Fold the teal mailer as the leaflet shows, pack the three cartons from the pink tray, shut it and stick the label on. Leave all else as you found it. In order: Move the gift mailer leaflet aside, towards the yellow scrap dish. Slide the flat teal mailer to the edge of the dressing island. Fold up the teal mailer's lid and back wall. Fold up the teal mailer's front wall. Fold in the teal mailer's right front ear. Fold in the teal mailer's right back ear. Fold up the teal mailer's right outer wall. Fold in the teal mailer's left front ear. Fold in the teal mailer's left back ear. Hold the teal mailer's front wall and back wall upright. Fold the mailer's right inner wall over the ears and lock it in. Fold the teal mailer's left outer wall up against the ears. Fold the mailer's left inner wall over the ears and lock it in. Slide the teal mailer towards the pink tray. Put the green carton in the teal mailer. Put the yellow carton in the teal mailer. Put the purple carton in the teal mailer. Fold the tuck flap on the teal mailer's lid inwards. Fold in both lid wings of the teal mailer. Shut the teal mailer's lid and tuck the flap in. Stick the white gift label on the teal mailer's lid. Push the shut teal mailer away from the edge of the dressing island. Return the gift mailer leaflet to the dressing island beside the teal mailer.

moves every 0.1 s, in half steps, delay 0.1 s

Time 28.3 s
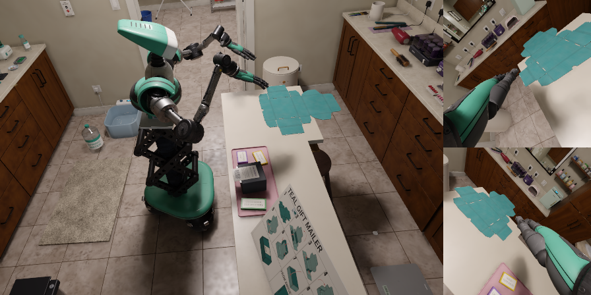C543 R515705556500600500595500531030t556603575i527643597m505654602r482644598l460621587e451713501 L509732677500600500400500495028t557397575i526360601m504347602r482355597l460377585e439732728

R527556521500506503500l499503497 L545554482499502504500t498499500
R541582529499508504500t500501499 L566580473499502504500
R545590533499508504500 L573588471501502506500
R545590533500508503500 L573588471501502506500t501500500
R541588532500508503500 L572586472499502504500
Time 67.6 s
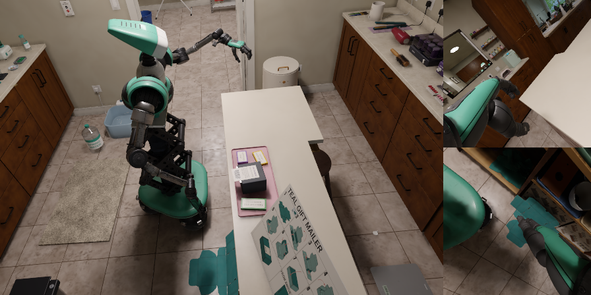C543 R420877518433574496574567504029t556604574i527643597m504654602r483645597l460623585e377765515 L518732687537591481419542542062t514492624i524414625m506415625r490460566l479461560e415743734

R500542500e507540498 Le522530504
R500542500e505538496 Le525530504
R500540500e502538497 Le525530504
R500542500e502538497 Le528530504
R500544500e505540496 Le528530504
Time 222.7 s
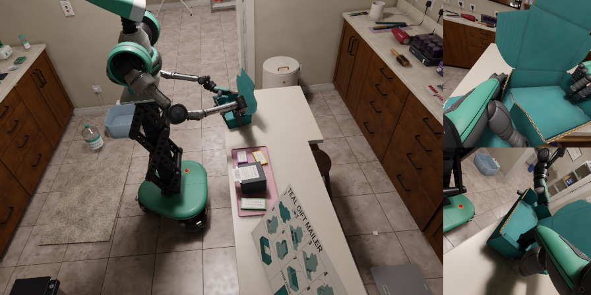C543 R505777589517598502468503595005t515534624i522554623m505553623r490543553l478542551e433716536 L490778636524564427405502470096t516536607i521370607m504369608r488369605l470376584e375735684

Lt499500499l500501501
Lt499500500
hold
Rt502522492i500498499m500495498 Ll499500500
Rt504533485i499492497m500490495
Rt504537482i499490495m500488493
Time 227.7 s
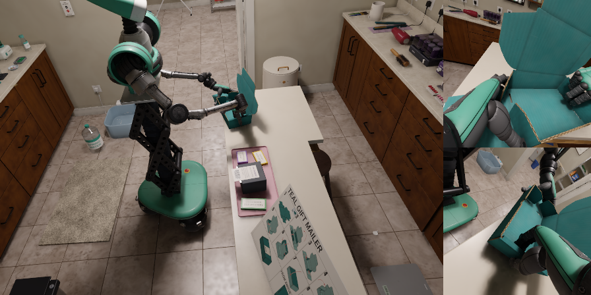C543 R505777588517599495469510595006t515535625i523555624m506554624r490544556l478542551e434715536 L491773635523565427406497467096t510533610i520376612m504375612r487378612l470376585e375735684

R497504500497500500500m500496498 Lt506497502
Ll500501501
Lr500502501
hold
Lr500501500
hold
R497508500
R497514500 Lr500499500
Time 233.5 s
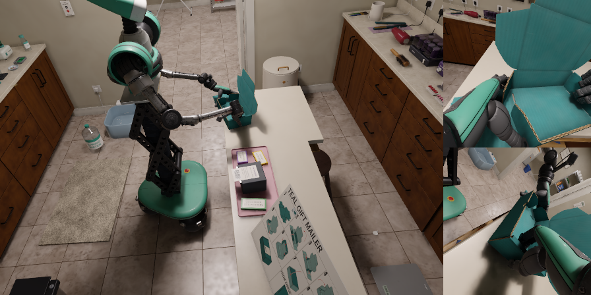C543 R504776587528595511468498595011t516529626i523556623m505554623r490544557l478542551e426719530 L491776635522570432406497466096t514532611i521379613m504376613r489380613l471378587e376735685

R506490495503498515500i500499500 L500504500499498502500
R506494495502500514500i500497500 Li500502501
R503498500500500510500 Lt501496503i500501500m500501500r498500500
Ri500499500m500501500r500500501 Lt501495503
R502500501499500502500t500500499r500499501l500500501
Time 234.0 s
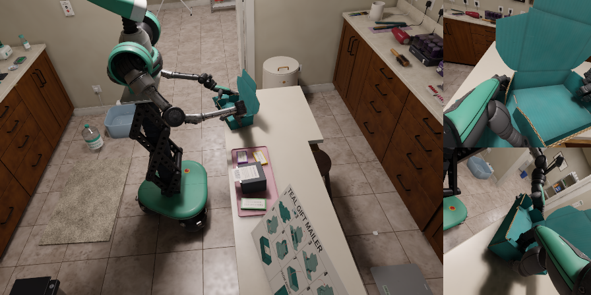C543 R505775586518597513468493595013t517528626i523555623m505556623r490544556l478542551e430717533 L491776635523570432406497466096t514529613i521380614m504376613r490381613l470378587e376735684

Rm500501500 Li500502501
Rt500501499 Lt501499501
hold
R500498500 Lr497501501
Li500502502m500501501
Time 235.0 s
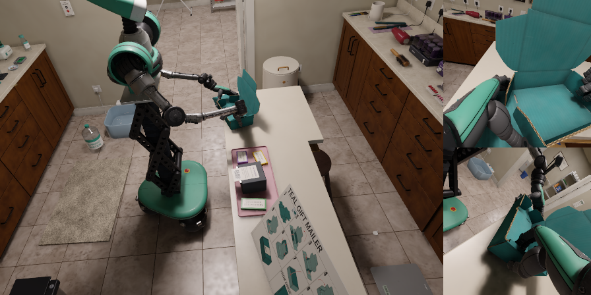C543 R505774586518598513468493595014t516527625i523555623m505557623r490543557l478542552e430717533 L491776635523569432406497466096t514528614i521381615m504378615r490381614l471378587e376735684

R506500499499498502500t499505499i501501502m501499502r500497509l501497508 Lt501497501m500502500
R512500497498494503500
R514498495499494504500i500497501m500496501 Lt502497501
R509500495499498504500i500495500m500495500 Lt501494503i500503502m500501501r498500500
R504500495499500504500i500495500m500495500 Lt500493503
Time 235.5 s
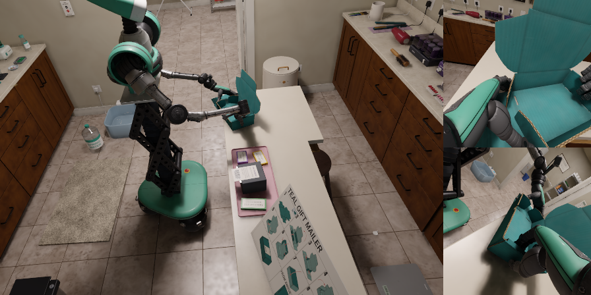C543 R507774585515598512466493594009t515530625i524554626m506554626r490540566l479539560e434715535 L491777635523569432406497466096t515523616i521384617m504380616r490381613l471378587e376735684

Rt500503499i500499499m500499499 Lt500493503i500503501m500502501
Rt501508498i499499499m500498498r500500499l500501499 Lt500494502i500503501m500502501
Rt501511497i499498498m500497497r500500497l501500497 Lt501496502i500503501
Lm500501501
Rt501509498m499496498r500500497l501501497 Li500502501
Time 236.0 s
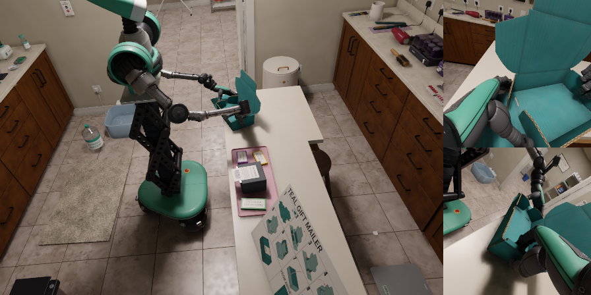C543 R507774584514598512466493594006t515532624i523553624m507554625r490540563l479539557e434714535 L491777635523569432406497466096t515517619i521386618m504382617r490380613l471378587e376735684

Rr500500497l501500497 Lt500498501
Rt501507499i500498500 Lt500497501i500502501m500501501
R502502501t501506499i500499500m500497499r500500497l500500498
R502506501r500501498l500501498
R502512501 Lt501498501i500502502
R502516501t500507498r500501499l500501499
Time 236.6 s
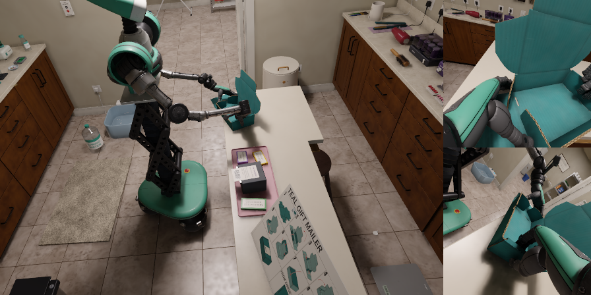C543 R507775584514598512466493594006t515532625i523553625m506554625r490541559l479540553e434714536 L491777635523569432406497466096t514515619i521386618m504383618r490380613l471378587e376735684

R500518500t501508497i499498499m500496498r499501498l500501499 Lt501498501i500503502m500501501
R500520500l500501499 Lt501497501m500502501
R500522500t501509498r500501499l500501499 Li500504502
R500524500m499498500r500501499l500501499 Lt500499501
Ri500499500 Li500503501
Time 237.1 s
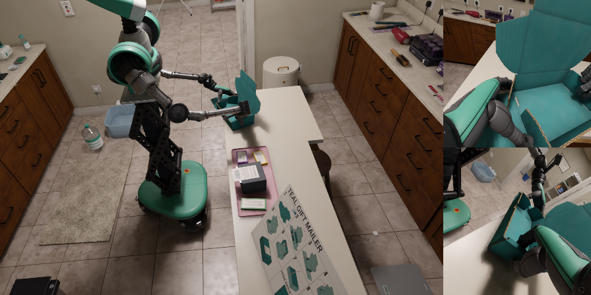C543 R507776585515598512466494594006t515531624i523552624m506553624r490544556l478542552e434715536 L491776635523569432406497466096t515514620i521386619m504385619r490380613l471378588e376735684

R500522497m499497499 Lt500501500r498500500
Lt501503499i500502501m500499500
Lt501504499l500499499
Lt500504499i500501501
Lt500503499r498499500
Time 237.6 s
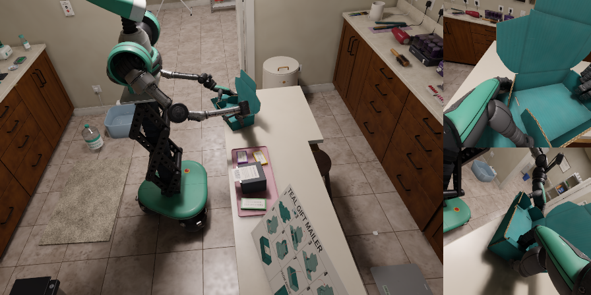C543 R508776585516598512465494594006t515531625i523552624m506552625r490544555l478542551e434715536 L490776635523569432406497466096t515517620i521386619m504384619r490380613l470378587e376735684

hold
Lt500502498i500501500l500501501
Lt500502499r498500500
hold
Ll500499499
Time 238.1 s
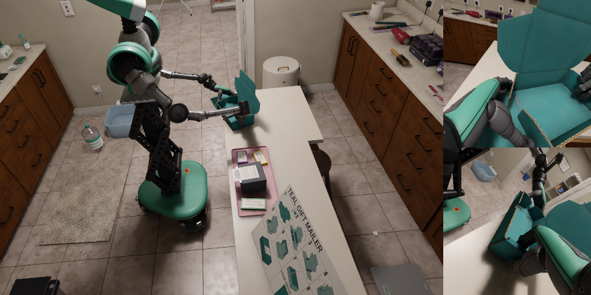C543 R508776585516598512466494594006t515531625i523552624m506552625r490544555l478542551e434715536 L490777635523569432406497466096t515520618i521385619m504384619r490379613l470378588e376735684

Lt500497501i500503501
Rt500508498m500498499 Lt500496502m500501501
R498512499t500504499m500499500 L504498501
R498500499t500499500i500501500m500501500 L503492502t501496502i500503502l500501501
R498494499t500499500m500501500 L489480530502502501500t501497501
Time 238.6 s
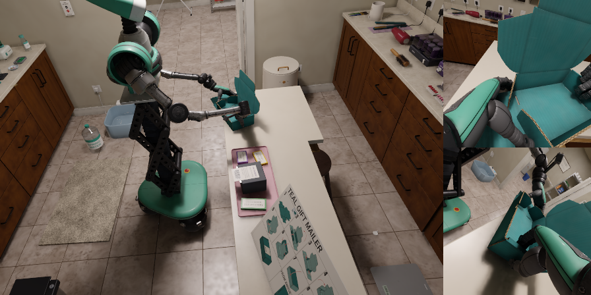C543 R507776585515598512466494594007t515531625i523552624m506553625r490544555l478542551e434715536 L491776635522569432406497466096t514518620i521387620m504385620r488379613l470378587e376735684

R498490499t500498500i500502500m500502500 L471472566503504500500t501499500i500501501
R497488500t500498500i500503500m500502500r500500499 L459472575510512497500t500506497i500496497m500498499r500503503l501504504
R497486500t500496500i500505500m500505500r500500499 L460480555518522496500t500507497i500495497l501505506
R500490500t500492500i500513501m500513500r500498503l500499501 L470488532520524498500r500503502
R501494498t500488500i501518501m500518500r500498507l501497504 L486494512513514500500l501505505
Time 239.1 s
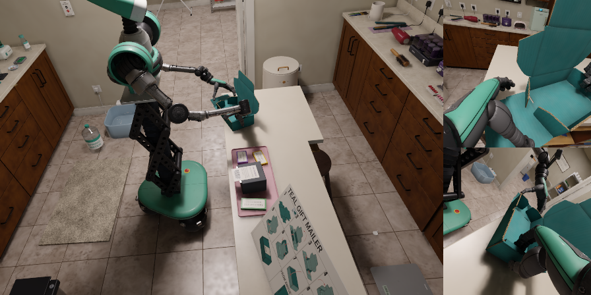C543 R507773585514598512466493594016t515527625i523557624m506558625r490543555l478542551e434714535 L483771649517575436403501476096t515521618i521385618m504384619r488382615l471382591e371729702

Rt500485499i501521500m500520500r500498505l501498506
Rt500484499i501520500m500519500r500497504l500500504 L501500498500502500500l500501501
Rt500490500i500513500r500498503l500500503
R499500502t500496500r500499503
Rl500500502
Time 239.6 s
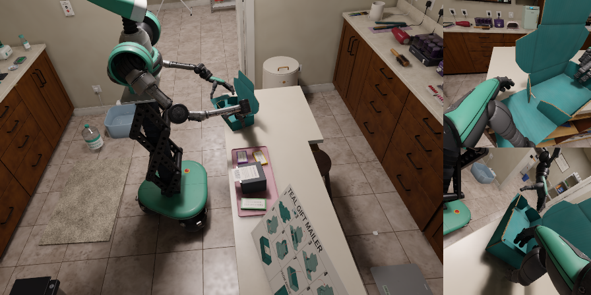C543 R507773584514598512466493594062t515507624i524584625m506584625r490539563l478540557e434714535 L482771649514577438402502480096t515522617i521384618m504383619r488383615l472386595e371728704

R500498500l500500502 L499500502500502500500
R498496499r500501501 L491496505507508498500
R498488499499498502500r500501501 L481494511515516497500
R503460500491494508500r500501501l501499500 L473492515521522496500
R509430505485492516500r500500501 L472494516524526496500
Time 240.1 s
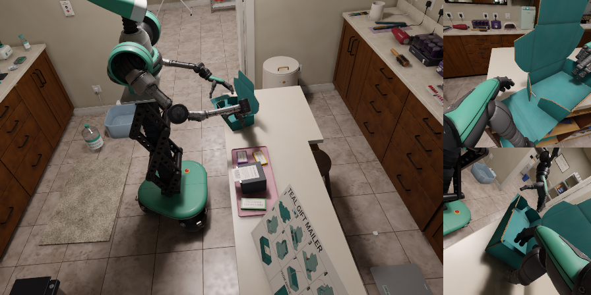C543 R507771584513599512465494593062t515508624i524585625m506585625r490540565l478540560e436713535 L479770651511581443401505488096t515522617i521384618m504383619r488383615l472386595e371724710

R504424521482490519500 L472492516524528496500
R493440538484492518500 L474494518524530496500
R477474558 L474492518524530496500
R468508567496498505500 L472492519525530497500
R473550550 L472492516525528497500
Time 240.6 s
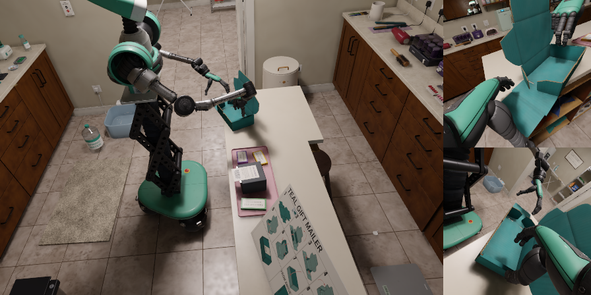C543 R504759595500600500460500591062t515508624i524585625m506585625r490540566l479539559e442709541 L471769657501593462402509518096t515522617i521384618m504383619r488383615l472386595e374715722

R489578524 L471494515525528497500
R498596506 L472494516524528496500
R502590501 L472492516524530496500
R500558500 L472494516525530497500
L472494516525528497500
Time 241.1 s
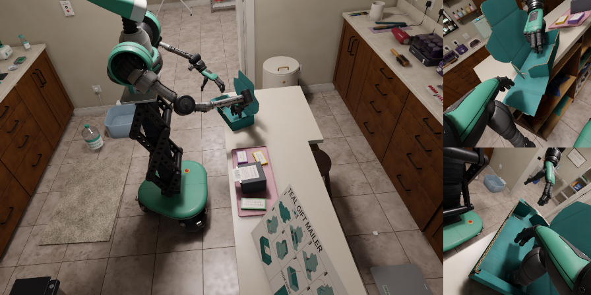C543 R502779598499600500459500591062t515508624i524585625m506585625r490540566l479539559e441712549 L463768662498599484410506544096t515522617i521384618m504383619r488383615l472386595e376705730

R498500499 L469494517524528496500
L471496515524526496500
Rm501500500 L481498508515518497500
hold
L500498500
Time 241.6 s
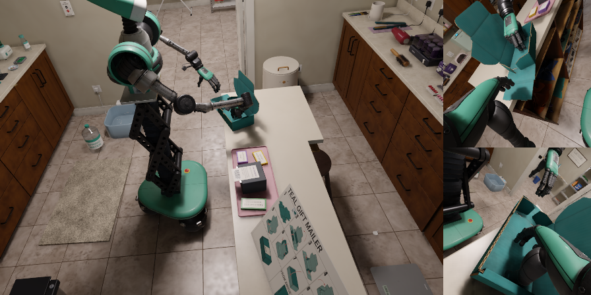C543 R502779598500600500459500591063t515508624i524585625m506585625r490540566l479539559e441712549 L458767665500600500420500559096t515522617i521384618m504383619r488383615l472386595e377698734

hold
R500502500
R500506500
R500512500
R500516500m499501501
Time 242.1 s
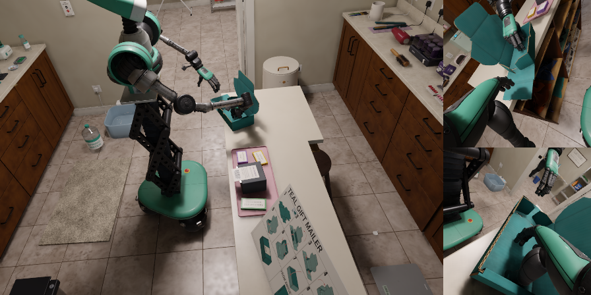C543 R502779598500600500459500591063t515507624i524585625m507585625r490540566l479539559e441712549 L457767665500600500419501559096t515522617i521384618m504383619r488383615l472386595e377698734

R500520500m499501501
R498522499t500501501i500501500
R500522497t500502501
hold
Ri500502500m499502501
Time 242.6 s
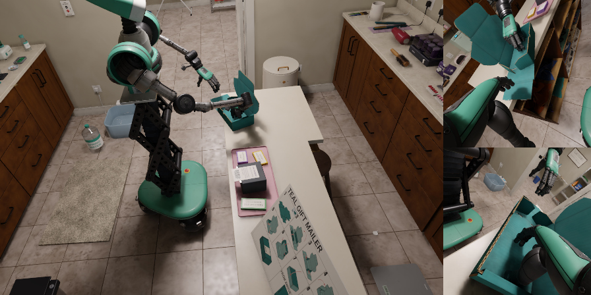C543 R502779598500600500459500591063t515507625i524585625m506585625r490540566l479539559e441712549 L457767665501600500419501559096t515522617i521384618m504383619r488383615l472386595e377698734

Rm499502501
Rt500502500
Rt500503500i499502501m499502501
Lt517489504i501495498m500498500
Rt499503500i499503500m499503501 Lt549460501i502489494m500491499r499495498l499499499
Lt562428486i504480486m500475492r498488494l496496497
Lt542407464i505478482m500468485r496480489l492494494
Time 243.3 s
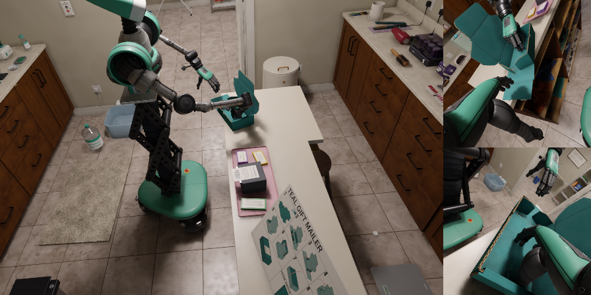C543 R502779598500600500459500591063t515508624i523586625m506586625r490540566l479539559e441712549 L457767665501600500419501559096t562488619i523373612m504372617r487378613l471386595e377698734

Rm500502501 Lt498409454m500477487r496480487l490492491
Lt478440468i502492492m500490492r497485488l492495494
Lt475471485m500496496l495496495
Ri500501500 Lt488493499i500499498
L504504501502502501500t494498500i500499498
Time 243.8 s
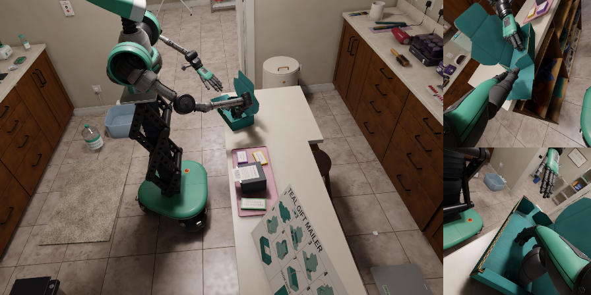C543 R502779598500600500459500591063t515508624i523586625m506586625r490540566l479539559e441712549 L457767665501600500419501559030t558397574i527356597m504347603r483356598l461380589e377698734

R498524499 L514518505500514500500l499498497
L521534512497528498500i500499498l500498497
Ri501500501 L528542516494534498500i500498497
L529542518494536498500
L531542516495536496500i500498497
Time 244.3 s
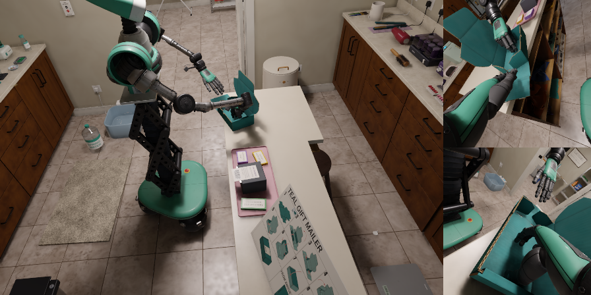C543 R503779598500600500460500591063t516508624i524586626m506585625r490540566l479539559e441712549 L461774668501600497435503576029t556396574i526359600m504347602r483356598l461380588e383698734

Rt498503500 L531542509494536495500
Rm499502501 L536542493494534495500
L544540473495530496500
L547530443497520498500
Rt498504500i500500499 L547518417
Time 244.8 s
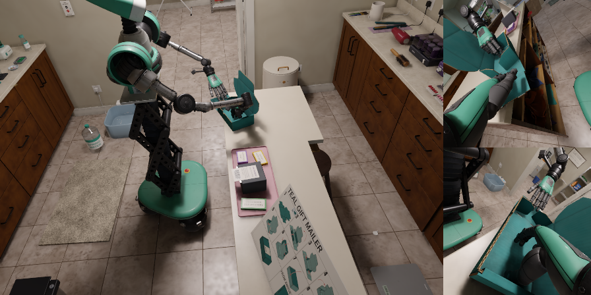C543 R503779598500600501460499592063t516507624i524586626m506585625r490540566l479539559e441712549 L471784663504600492458509590028t556396574i526359600m504347602r483356598l461380588e392710726

L548508406500502500500
Rt497504500 L547504404
L548502403r499499499
Rt497505500 L546500409i501497496
Rm500503502 L531498441i501496495r499498498
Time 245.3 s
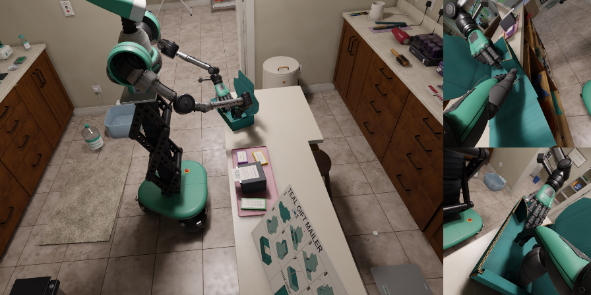C543 R502779598500600500460500591064t515507624i524586625m506585625r490540566l479539559e441712549 L483785638503600492459509591028t555396574i526360601m504347602r482355598l461380588e405720710

Lt499499500r500499499
Rt497505500 Li500497496
L498502509t500499500r500501501l498497496
R498524499499500502500 L484500543t501500500
Rt497505500 L467500581t503501500l498497496
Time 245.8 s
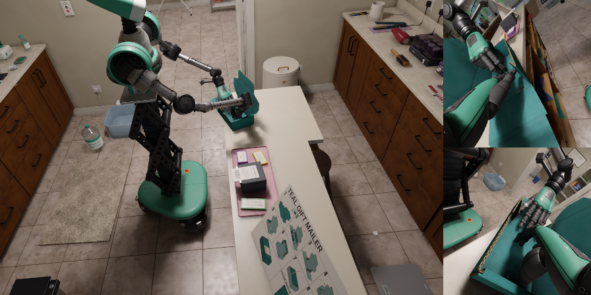C543 R503779598501600501460500592063t516508624i524586625m506586625r490540566l479539559e441712549 L481785642504600492458509591027t554395574i526359600m504347602r482355598l460378587e405720711

L456498602l499497496
L452498604t499500500l499497495
L445498597502496501500t499500500l500499498
L436500582502488501500t501500500
Rt496506500 L426500549502476501500t501500500
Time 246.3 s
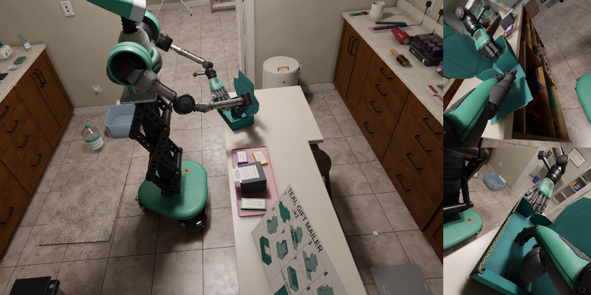C543 R503779598501600501460500592063t515507624i524586625m506586625r490540566l479539559e441712549 L466784665505600493453509588028t555396574i526359600m504347602r482355598l460379587e389708728

L419500516502466501500t501500500l500498497
L419500490499462502500
L422500477499462502500
L424500471499462502500
L425500472500462500500
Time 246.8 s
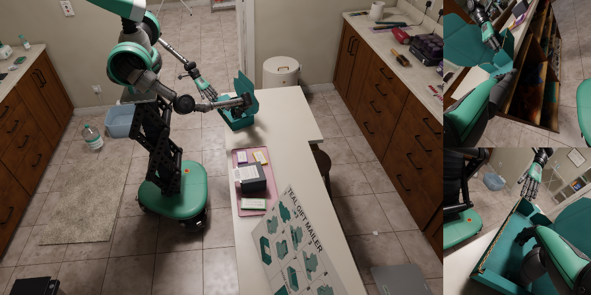C543 R503779598501600501460500592063t515508624i524586625m506586625r490540566l479539559e441712549 L446783662506600493429509570028t556396574i526359600m504347602r482355598l461379587e371700733

Rt496507500 L424500477500460500500t501501500
L429500480502462501500
L456502491503476502500t499500500
L486502499t499500500
L504502501502498501500
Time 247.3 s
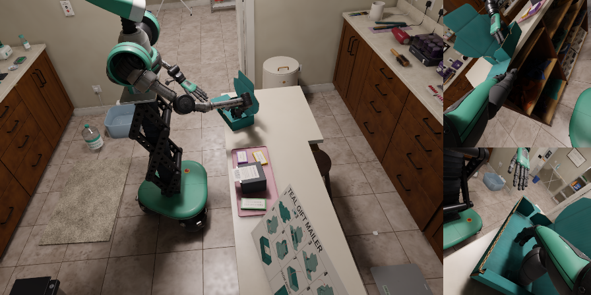C543 R502779598501600501460500592063t515508624i524586625m506586625r490540566l479539559e441712549 L432783658508600496414509551028t555396574i526359600m504347602r482355598l461379587e347704720

hold
hold
hold
L503502500
hold
L506502499
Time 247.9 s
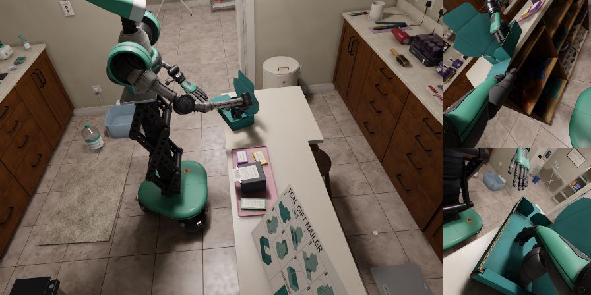C543 R503779598501600501460500592063t515508624i524586625m506586625r490540566l479539559e441712549 L432783658508600496414509550028t555396574i526359600m504347602r482355598l461378587e346704720

Rm501502501
hold
hold
L508500503
Rm500501502 L510502500
L504518488500486500500
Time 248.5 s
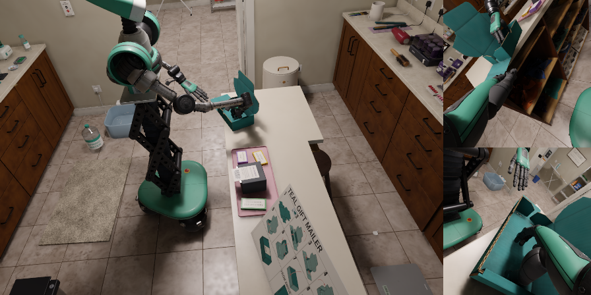C543 R503779598501600500460500592063t515508624i524586625m507586625r490540566l479539559e441712549 L434783658508600496414509550028t555396574i526359600m504347602r482355598l461378587e347705720

Rt495507500i500500501 L494536475500472500500
L486546466500464500500
L490544467500466500500
L515530484502474501500
L544514506500484500500
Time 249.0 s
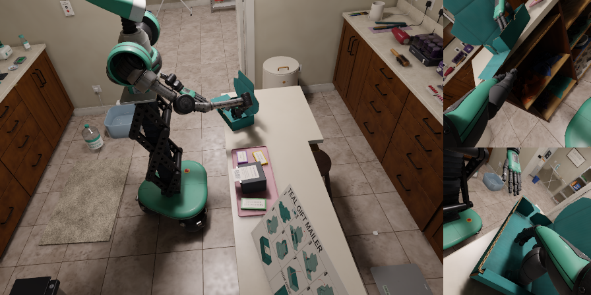C543 R503779598501600501460500592062t514509625i523586626m506586626r490540566l479539559e441712549 L434792652509600498404509525028t555396574i526359600m504347602r482355598l460378587e335715694

L559506518500490500500
Rt497506500i500499499 L558500520500492500500
Rt497505500i500499499 L544476519500502500500
L531450516500512500500
L521450516500520503500
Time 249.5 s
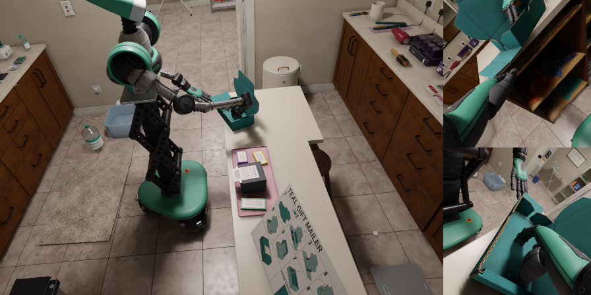C543 R503779598501600501460500592061t514509625i524585625m506586626r490540566l479539559e441712549 L443788657509600498404509525028t555396574i526359600m505347603r482355598l460378587e343719698

L516462515501524506500m500499499
L513472515501524506500m499499498
Rt498505500 L515474514502524504500
Rm500502501 L525476514502526504500
L535478514502528504500
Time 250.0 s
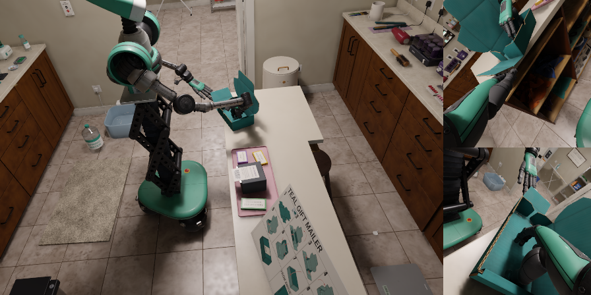C543 R503779598501600501460500592062t514509625i524585625m506585625r490540566l479539559e441712549 L446780660505600498411505546028t555396574i526359600m504347602r482355598l460378587e354713716

L541480516501530506500m500499500l500499498
Rt498504500 L541482516501530506500m500500501
L539480515502528504500m501500500
L540480514502528504500m500501500
Rm499502501 L545482504504530505500m500500499
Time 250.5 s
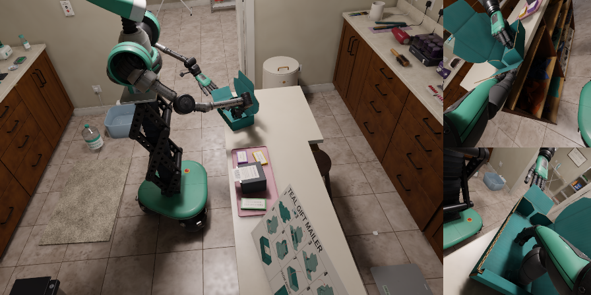C543 R503779598501600500460500592062t514509625i524585625m506586625r490540566l479539559e441712549 L456775664500600500428500569028t555396574i526359600m504348604r482355598l461379588e372706729

L551484497505532506500m500498498
Rt499504500 L554484489504534505500i500500499m500498498
Ri500501501 L555484485504534505500m501498497
Rm500502502 L550488481505528504500i500500499m501497496
L546492477505522504500i501496495
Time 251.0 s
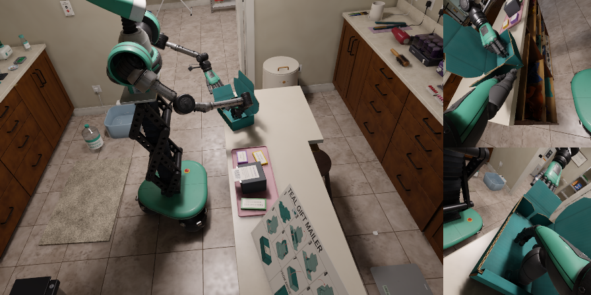C543 R503779598501600500460500592062t514509624i523585626m506586625r490540566l479539559e441712549 L468772662497600506450494586027t555396574i526361603m505348603r482355598l461379588e389710726

L541494476503520502500m500496496
Rt499503499 L538496477503518502500m500498498
L525498484m499498497
Ri501502500 L510500497m499498498
Rt500503500 L487504520498496499500m498497497
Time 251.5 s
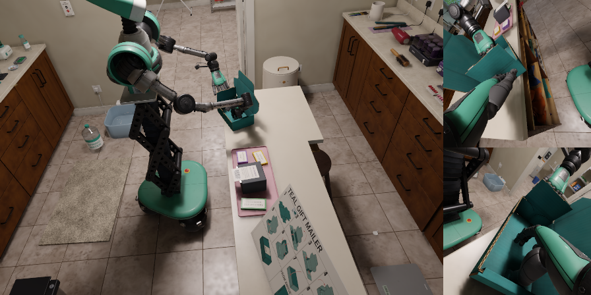C543 R503779598500600501460499591062t514508624i524585626m506586625r490540566l479539559e441712549 L474771658497600508459491591028t555396574i526360601m505347602r482355598l461379588e398714721

L474506540497492498500
Rm499502501 L463506550496490499500m499498498
Rt499503501 L463504555496490499500m499498497
L461498561m500498497
L462492562m500502502
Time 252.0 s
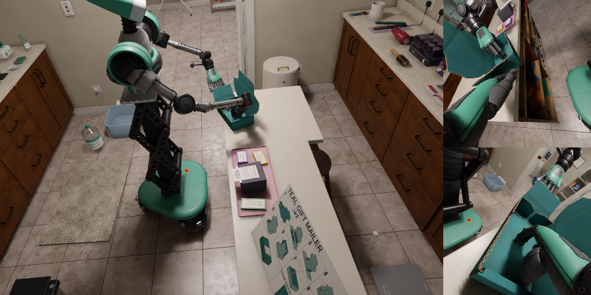C543 R503779598500600501460499592062t515508624i524585626m506585625r490540566l479539559e441712549 L465771670498600505453495588029t555396574i526359601m503345601r482355598l461379588e386704731

Rt500503501i500503500 L477492543m501501501
hold
Lm501501500
Rt500502500i500503499 Lm500501500
Lm500501500
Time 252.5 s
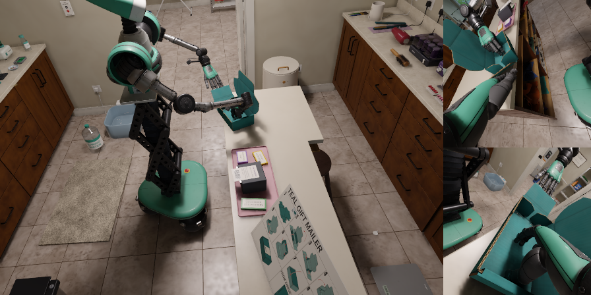C543 R503779598501600500459500591063t515509625i524587625m506585625r490540566l479539559e441712549 L461770676498600505453495588025t555396574i526359601m504352608r482355598l461379587e383699734

Lm500495494
Ri500499500 L491508493498492499500l499498497e484500501
L470518479497480498500
Rt500502500m499503501 L452526470496472495500
Ri500499500 L447526464495470494500m500501500
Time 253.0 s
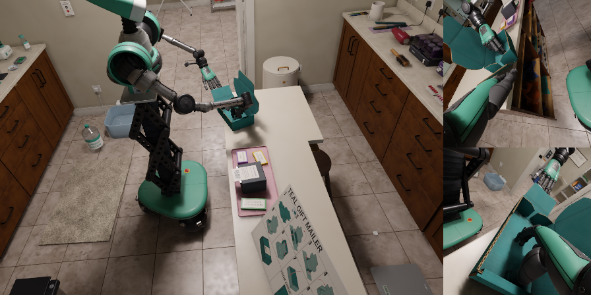C543 R503779598501600500459500591063t515508624i524586625m506585625r490540566l479539559e441712549 L455773672499600503442497582027t555396574i527359601m504349605r482355598l460379587e378697735

L445526463494470495500
Ri500499501 L445526463494468495500m500501500
Rt501502501 L445528463494468495500m500494493e412536460
Rm500504502 L445528463495468494500
L446528465496468495500m500494493
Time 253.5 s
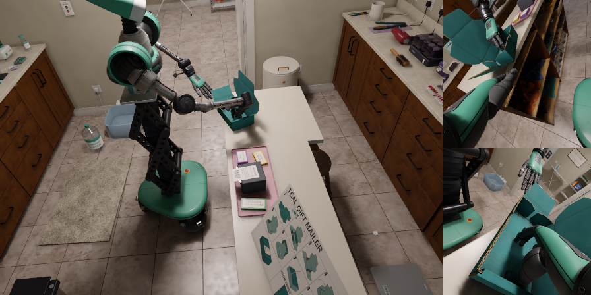C543 R503779598501600500459500591063t515508625i524586626m506585625r490540566l479539559e441712549 L439780661505600497420506560027t555396574i527359601m504349606r482355598l460379588e359703727

Rt501502500i500499500 L444528464496468495500
Rt501501500m500502501 L453532466498468496500m500501500
Rt500505500i500498500m500498500r500500499 L471538465498466499500
Rt501511500i499495500m500495500r500500497l500500498 L486544466500466500500m500497495
R498524496l501500497 L490546464502464501500
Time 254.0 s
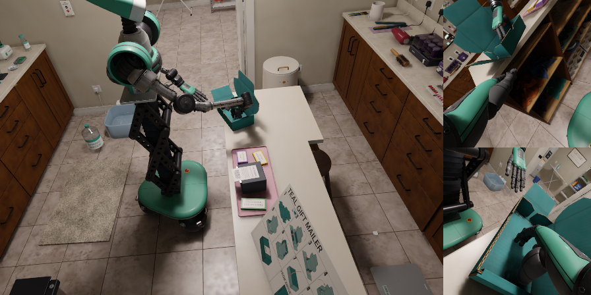C543 R503779598501600500460500591063t515508625i524586626m506585625r490540565l479539559e441712549 L431788654508600496407509536025t555396574i527359601m504352609r482355598l460379587e335712700

Rt501510500r500500497 L505536474502470501500
Rt500508500i499497500m500497500r500500497l501501497 L531520493500480500500
Rt501507500i500497500r500500497 L551508512500488500500
Rt501505500m500499500r500500497l500500498 L558506523500490500500
Rt501504500i500498500m500501500r500501499l500501499 L552490521500496500500
